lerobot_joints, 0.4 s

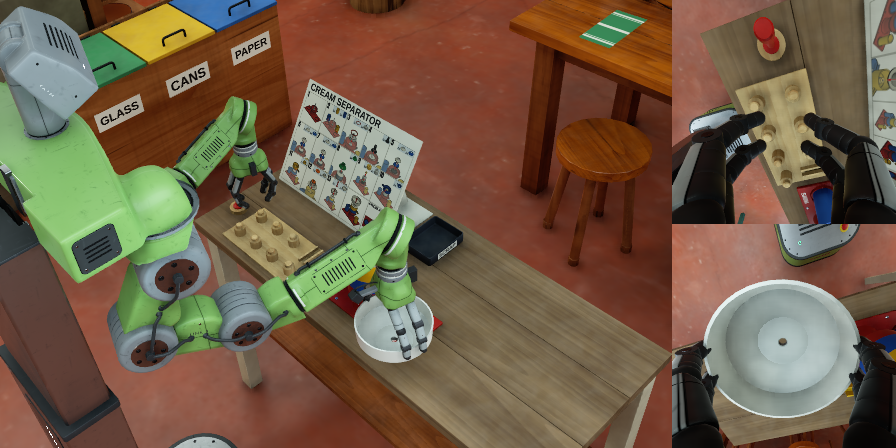R joints 18 -27 89 48 55 -141 -38, 452 -317 933, 0 0 -100, 26 96 0, 126, tips 18 -84 139, 18 81 142, -18 81 142, -18 -85 140. L joints 10 5 43 58 130 135 -78, 542 279 860, 0 0 -100, 95 -31 0, 42, tips 18 29 147, 18 -29 147, -18 -29 146, -18 29 147. Torso joints 728. Base. Camera -267 -1077 2174, 46 58 -68, 74 -67 -7
{"right_j1.pos": 18.0, "right_j2.pos": -27.2, "right_j3.pos": 89.1, "right_j4.pos": 47.6, "right_j5.pos": 54.7, "right_j6.pos": -140.8, "right_j7.pos": -38.0, "right_grip.pos": 100, "right_thumb_x.pos": 18.4, "right_thumb_y.pos": -84.2, "right_thumb_z.pos": 139.4, "right_index_x.pos": 18.4, "right_index_y.pos": 81.1, "right_index_z.pos": 141.6, "right_middle_x.pos": -18.4, "right_middle_y.pos": 81.3, "right_middle_z.pos": 141.5, "right_ring_x.pos": -18.4, "right_ring_y.pos": -84.5, "right_ring_z.pos": 139.7, "left_j1.pos": 10.2, "left_j2.pos": 5.0, "left_j3.pos": 43.4, "left_j4.pos": 57.8, "left_j5.pos": 130.0, "left_j6.pos": 134.8, "left_j7.pos": -78.4, "left_grip.pos": 33, "left_thumb_x.pos": 18.3, "left_thumb_y.pos": 29.1, "left_thumb_z.pos": 146.5, "left_index_x.pos": 18.4, "left_index_y.pos": -29.0, "left_index_z.pos": 146.5, "left_middle_x.pos": -18.4, "left_middle_y.pos": -28.7, "left_middle_z.pos": 146.4, "left_ring_x.pos": -18.4, "left_ring_y.pos": 28.7, "left_ring_z.pos": 146.7, "t1.pos": 728.0, "forward.pos": 0.0, "left.pos": 0.0, "turn_left.pos": 0.0}

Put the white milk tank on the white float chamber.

{"right_j1.pos": 12.1, "right_j2.pos": -13.8, "right_j3.pos": 90.3, "right_j4.pos": 39.4, "right_j5.pos": 66.8, "right_j6.pos": -155.6, "right_j7.pos": -20.0, "right_grip.pos": 100, "right_thumb_x.pos": 17.4, "right_thumb_y.pos": -64.2, "right_thumb_z.pos": 147.4, "right_index_x.pos": 19.4, "right_index_y.pos": 44.3, "right_index_z.pos": 150.6, "right_middle_x.pos": -17.4, "right_middle_y.pos": 44.6, "right_middle_z.pos": 150.5, "right_ring_x.pos": -17.4, "right_ring_y.pos": -43.5, "right_ring_z.pos": 150.7, "left_j1.pos": 10.2, "left_j2.pos": 5.7, "left_j3.pos": 41.3, "left_j4.pos": 58.8, "left_j5.pos": 130.3, "left_j6.pos": 134.3, "left_j7.pos": -78.1, "left_grip.pos": 34, "left_thumb_x.pos": 18.3, "left_thumb_y.pos": 29.2, "left_thumb_z.pos": 146.5, "left_index_x.pos": 18.4, "left_index_y.pos": -29.6, "left_index_z.pos": 146.5, "left_middle_x.pos": -18.4, "left_middle_y.pos": -28.6, "left_middle_z.pos": 146.6, "left_ring_x.pos": -18.4, "left_ring_y.pos": 29.0, "left_ring_z.pos": 146.8, "t1.pos": 732.8, "forward.pos": 0.1, "left.pos": -0.1, "turn_left.pos": 0.0}
